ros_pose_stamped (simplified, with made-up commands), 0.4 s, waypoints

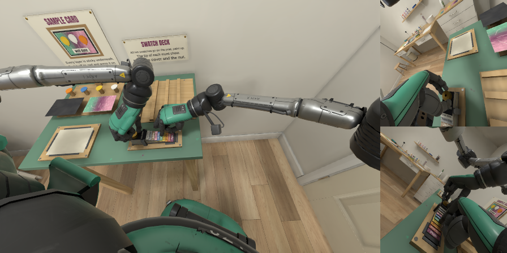R 333 242 834, -27 43 -86, -47 72 51, 0, tips 21 44 80, 17 50 125, 6 44 74, -10 40 66, -22 39 60. L 287 325 861, 1 0 -100, 84 -54 0, 21, tips 17 -29 124, 24 -65 125, 5 -63 125, -10 -41 58, -22 -41 53. Base. Head 23 47. Camera 143 30 1245, 50 27 -82, 38 -92 -7
right_pose: {position: {x: 0.3332, y: 0.2416, z: 0.8345}, orientation: {x: 0.273, y: -0.925, z: -0.255, w: 0.069}}
right_gripper: {position: 0.0000}
right_thumb: {thumb_x: 0.0210, thumb_y: 0.0438, thumb_z: 0.0803}
right_index: {index_x: 0.0169, index_y: 0.0497, index_z: 0.1251}
right_middle: {middle_x: 0.0058, middle_y: 0.0437, middle_z: 0.0744}
right_ring: {ring_x: -0.0102, ring_y: 0.0400, ring_z: 0.0661}
right_little: {little_x: -0.0224, little_y: 0.0390, little_z: 0.0598}
left_pose: {position: {x: 0.2868, y: 0.3253, z: 0.8611}, orientation: {x: 0.879, y: 0.478, z: 0.003, w: 0.000}}
left_gripper: {position: 0.0206}
left_thumb: {thumb_x: 0.0168, thumb_y: -0.0286, thumb_z: 0.1243}
left_index: {index_x: 0.0238, index_y: -0.0651, index_z: 0.1253}
left_middle: {middle_x: 0.0054, middle_y: -0.0633, middle_z: 0.1249}
left_ring: {ring_x: -0.0096, ring_y: -0.0411, ring_z: 0.0579}
left_little: {little_x: -0.0216, little_y: -0.0406, little_z: 0.0528}
base: {forward: 0.0000, left: 0.0000, turn_left: 0.000}
head: {pan: 0.396, tilt: 0.814}

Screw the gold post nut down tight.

right_pose: {position: {x: 0.3322, y: 0.2432, z: 0.8318}, orientation: {x: 0.273, y: -0.925, z: -0.254, w: 0.070}}
right_thumb: {thumb_x: 0.0209, thumb_y: 0.0437, thumb_z: 0.0806}
right_index: {index_x: 0.0149, index_y: 0.0577, index_z: 0.1271}
right_middle: {middle_x: 0.0058, middle_y: 0.0437, middle_z: 0.0743}
right_ring: {ring_x: -0.0104, ring_y: 0.0401, ring_z: 0.0658}
right_little: {little_x: -0.0227, little_y: 0.0383, little_z: 0.0592}
left_pose: {position: {x: 0.2869, y: 0.3262, z: 0.8607}, orientation: {x: 0.549, y: 0.836, z: 0.002, w: 0.004}}
left_gripper: {position: 0.0236}
left_thumb: {thumb_x: 0.0173, thumb_y: -0.0273, thumb_z: 0.1242}
left_index: {index_x: 0.0236, index_y: -0.0663, index_z: 0.1253}
left_middle: {middle_x: 0.0054, middle_y: -0.0638, middle_z: 0.1246}
left_ring: {ring_x: -0.0096, ring_y: -0.0411, ring_z: 0.0581}
left_little: {little_x: -0.0211, little_y: -0.0407, little_z: 0.0527}
base: {forward: 0.0000, left: -0.0001, turn_left: 0.000}
